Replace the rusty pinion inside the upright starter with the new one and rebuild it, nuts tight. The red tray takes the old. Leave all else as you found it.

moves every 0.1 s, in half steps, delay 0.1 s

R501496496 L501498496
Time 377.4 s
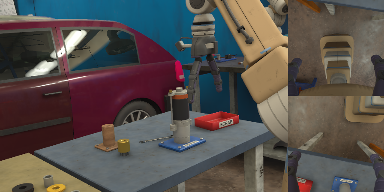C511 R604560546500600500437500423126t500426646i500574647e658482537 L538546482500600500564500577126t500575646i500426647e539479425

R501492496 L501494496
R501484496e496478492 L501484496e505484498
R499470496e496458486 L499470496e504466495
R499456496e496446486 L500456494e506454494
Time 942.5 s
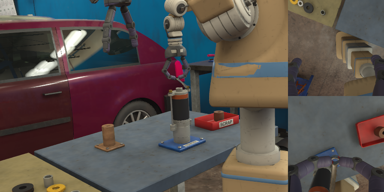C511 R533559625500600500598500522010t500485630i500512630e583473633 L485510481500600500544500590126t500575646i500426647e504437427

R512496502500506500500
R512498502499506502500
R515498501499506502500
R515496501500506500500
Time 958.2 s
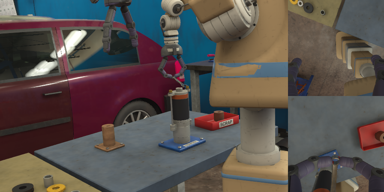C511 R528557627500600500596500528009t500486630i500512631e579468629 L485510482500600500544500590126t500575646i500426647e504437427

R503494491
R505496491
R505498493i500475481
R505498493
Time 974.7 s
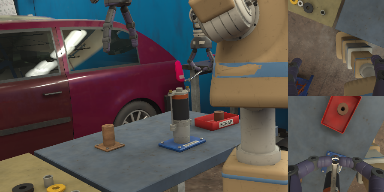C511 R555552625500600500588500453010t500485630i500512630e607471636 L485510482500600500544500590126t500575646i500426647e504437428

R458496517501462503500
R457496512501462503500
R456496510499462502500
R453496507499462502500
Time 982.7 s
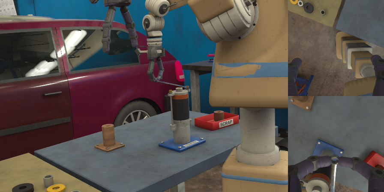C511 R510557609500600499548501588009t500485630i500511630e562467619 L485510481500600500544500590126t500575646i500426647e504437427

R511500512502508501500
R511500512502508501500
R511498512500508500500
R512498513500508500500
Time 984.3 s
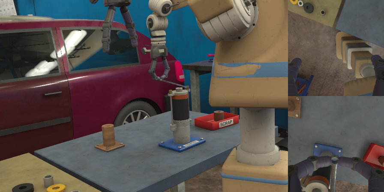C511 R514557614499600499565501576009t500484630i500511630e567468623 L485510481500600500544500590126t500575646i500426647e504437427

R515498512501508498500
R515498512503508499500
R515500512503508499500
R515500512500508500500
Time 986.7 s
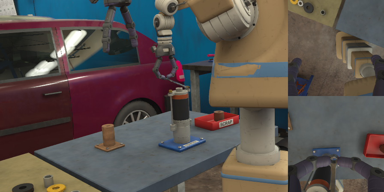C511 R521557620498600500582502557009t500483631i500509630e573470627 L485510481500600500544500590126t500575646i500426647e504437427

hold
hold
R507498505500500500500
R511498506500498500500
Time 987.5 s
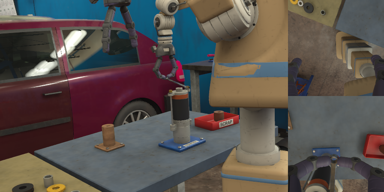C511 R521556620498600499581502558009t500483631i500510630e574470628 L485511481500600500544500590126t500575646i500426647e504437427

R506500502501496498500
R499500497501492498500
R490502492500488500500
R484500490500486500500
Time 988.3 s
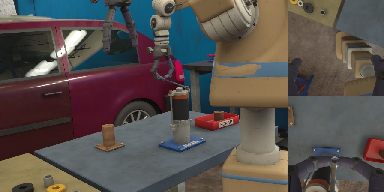C511 R517557619499600499576501565009t500485630i500511630e569469625 L485510481500600500544500590126t500575646i500426647e504437428

hold
hold
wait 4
R504496499
hold
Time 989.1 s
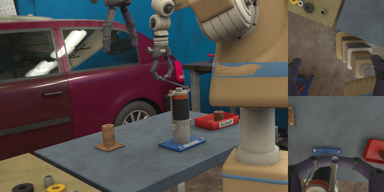C511 R517557619499600499575501566009t500485630i500511630e569469625 L485510481500600500544500590126t500575646i500426647e504437427

R503498499
hold
hold
R503496499500502500500
R503496499500504500500
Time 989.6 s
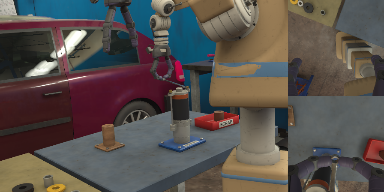C511 R517557619499600499575501566009t500485630i500511630e569470625 L485510481500600500544500590126t500575646i500426647e504437427

hold
hold
R497496501
R492494504
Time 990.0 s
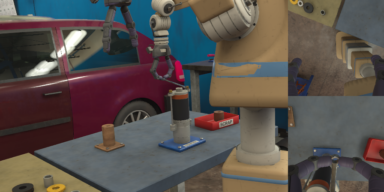C511 R517557619499600499576501564009t500485630i500511630e569470625 L485510482500600500544500590126t500575646i500426647e504437427

R490492505
R490488505
R495476502500504500500
R501468498500508500500
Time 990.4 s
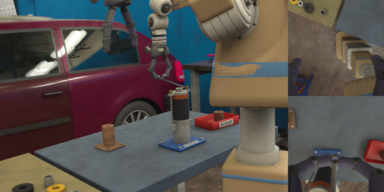C511 R515555620499600499577501564009t500485630i500511630e568469623 L485510482500600500544500590126t500575646i500426647e504437427

R504470495500520500500
R504480495500530500500
R503486497500536500500
R503488497500538500500e498492495
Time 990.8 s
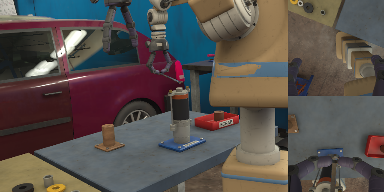C511 R515550620499600499586502550009t500485630i500511630e568467623 L485510481500600500544500590126t500575646i500426647e504437427

R503490497500538500500e499486491
R504490495500538500500
R506490494500538500500
R506490496500538500500
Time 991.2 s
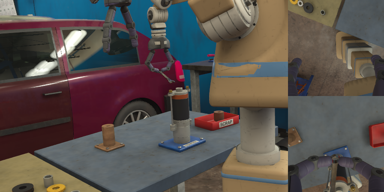C511 R515548619498600500598502520009t500485630i500512630e569465623 L485510481500600500544500590126t500575646i500426647e504437427

R506492496500538500500
R506492496500536500500e496490492
R505492493500536500500e497486490
R505492493500536500500
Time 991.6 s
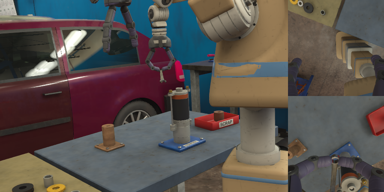C511 R516547619498600501600502496009t500485630i500512630e570464622 L485510482500600500544500590126t500575646i500426647e504437427

R506494494500536500500
R506494494500538500500e499498497
R507494492498538499500e498490493
R507494492498538499500
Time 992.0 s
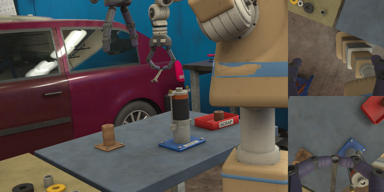C511 R517547618499600501595502468009t500485630i500512630e570463622 L485510482500600500544500590126t500575646i500426647e504437427

R506496494500536500500
R509496493500538500500
R509496493500538500500
R507498492500536500500e499496496
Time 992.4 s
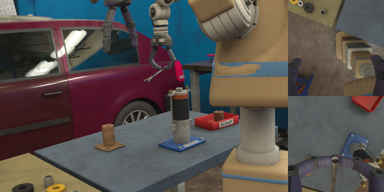C511 R518546616499600501580501440009t500485630i500512630e571463623 L485510481500600500544500590126t500575646i500426647e504437427

R507498492500536500500e498490493
R508498490500538500500e499494496
R509500493500538500500
R509502493500538500500
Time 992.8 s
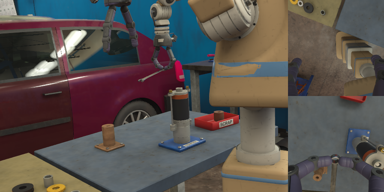C511 R519547615500600502560502420009t500485630i500512630e571462622 L485510481500600500544500590126t500575646i500426647e504437427

R507504492500538500500
R507510492500536500500
R506518494500532500500
R506530494500526500500
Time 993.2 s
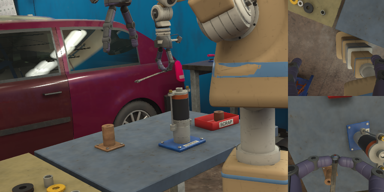C511 R520549614500600502539502408009t500485630i500512630e571465623 L485510481500600500544500590126t500575646i500426647e504437427

R506552496499516502500
R503572497
R503586499
R503592499
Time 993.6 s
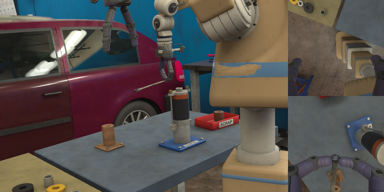C511 R521562613500600502530501405009t500485630i500512630e568474626 L485510481500600500544500590126t500575646i500426647e504437427

R503596499
R501598498
R501596498
R503596499
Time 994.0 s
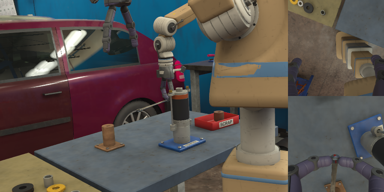C511 R520584613500600501530501405009t500485630i500512630e564487627 L485510482500600500544500590126t500575646i500426647e504437427

R503592499
R503590499
R501576498
R503558499e491550490
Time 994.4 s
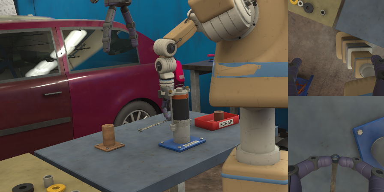C511 R521606613500600501530501405009t500485630i500512630e560500625 L485510482500600500544500590126t500575646i500426647e504437427

R503540499e493536491
R503526499e496526494
R503512499
hold
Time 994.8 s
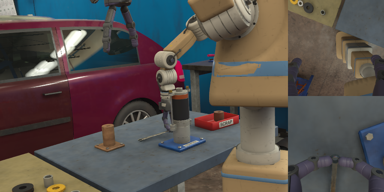C511 R521613613500600501530501405009t500485630i500512630e560506624 L485510481500600500544500590126t500575646i500426647e504437427

hold
hold
R501504498
R501510498i500475482
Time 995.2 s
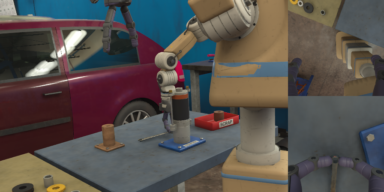C511 R521614613500600501530502405009t500485630i500512630e560506624 L485510481500600500544500590126t500575646i500426647e504437427

R503514499
R503512499
R503510499
R501508498
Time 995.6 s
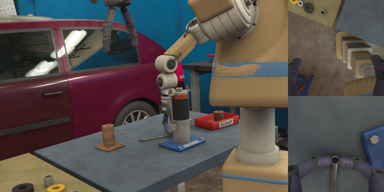C511 R521617613500600501530501405009t500485630i500512630e559509623 L485510481500600500544500590126t500575646i500426647e504437427

hold
hold
hold
R502498501
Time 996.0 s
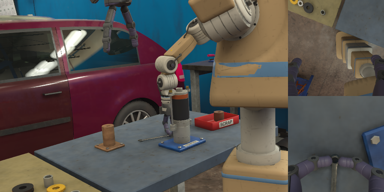C511 R521617613500600501530501405009t500485630i500512630e559509623 L485510481500600500544500590126t500575646i500426647e504437428

hold
hold
hold
R503496499
hold
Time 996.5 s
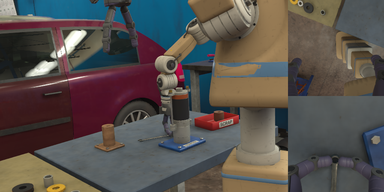C511 R521617614500600501530501405009t500485630i500511630e559509623 L485510481500600500544500590126t500575646i500426647e504437427

hold
hold
hold
Rt500510493i500486492
Rt500499500i500499500
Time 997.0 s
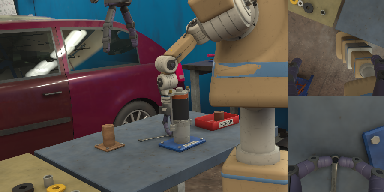C511 R521617614500600501530502405009t500485630i500511631e559509623 L485510481500600500544500590126t500575646i500426647e504437427

Rt500498500i500502500
Rt500496500i500504500
Rt500491500i500511500
Ri500511500
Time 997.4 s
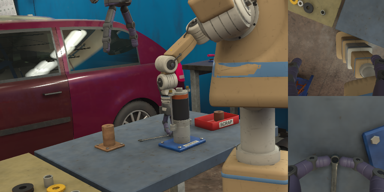C511 R521617614500600502530502405023t500478631i500518631e559509623 L485510481500600500544500590126t500575646i500426647e504437427

Rt500496500i500507500
Ri500502500
Rt500501500
hold
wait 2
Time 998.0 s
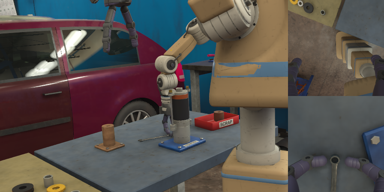C511 R521617614500600502530502405029t500477630i500522631e559509623 L485510481500600500544500590126t500575646i500426647e504437427

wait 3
R501492498
R501482498
R503468499
R503450497
R503428499
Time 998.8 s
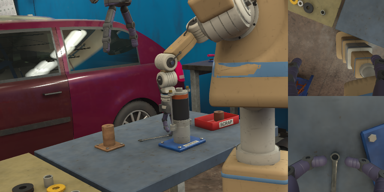C511 R521612613499600502530502405029t500477630i500522631e561504625 L485510481500600500544500590126t500575646i500426647e504437427

R501416498
R503414499
R503428499
R503450499
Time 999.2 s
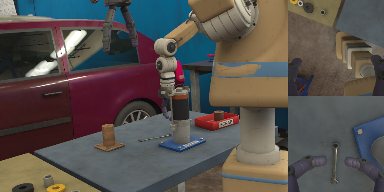C511 R521593613499600502530502405029t500477630i500522631e564494628 L485510481500600500544500590126t500575646i500426647e504437427

R503472499
R501488498
hold
hold
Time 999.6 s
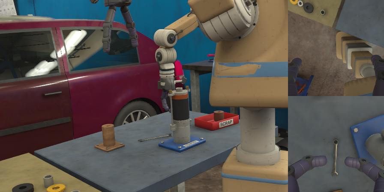C511 R521590613500600502530502405029t500477630i500522631e564492628 L485510481500600500544500590126t500575646i500426647e504437427

hold
hold
hold
hold
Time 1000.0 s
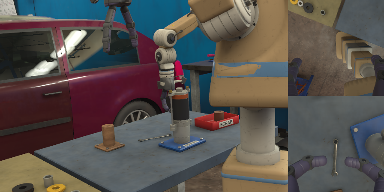C511 R521590613500600502530502405029t500477630i500522631e564492628 L485510481500600500544500590126t500575646i500426647e504437427

hold
hold
hold
hold
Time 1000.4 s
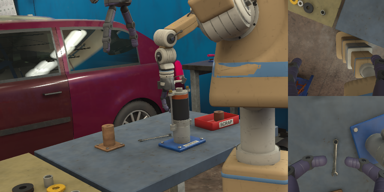C511 R521590613500600502530502405029t500477630i500522631e564492628 L485510481500600500544500590126t500575646i500426647e504437427

done
